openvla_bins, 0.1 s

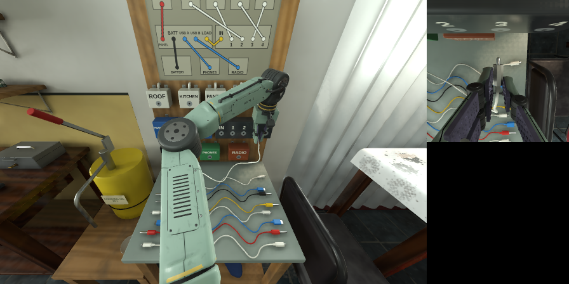R 201 -20 636, 1 74 67, 100 0 -1, 13. Base. Head 0 33. Camera 579, 0 -84 -54

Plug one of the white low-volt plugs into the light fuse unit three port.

128 127 130 128 127 127 0 128 128 128 128 128
